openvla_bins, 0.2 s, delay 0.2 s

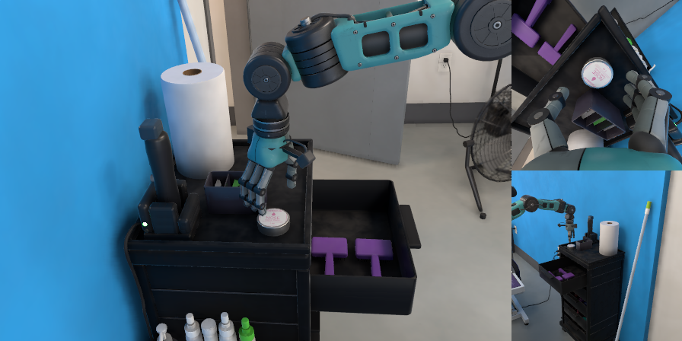R 32 39 809, 5 85 53, -72 40 -57, 78, tips 0 -47 121, 19 45 123, 0 46 123, -19 46 123. Camera 1380, -7 -85 -52

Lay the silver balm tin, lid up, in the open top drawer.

128 129 129 128 128 128 190 128 128 128 128 128 128 128 128 128 128 128 128
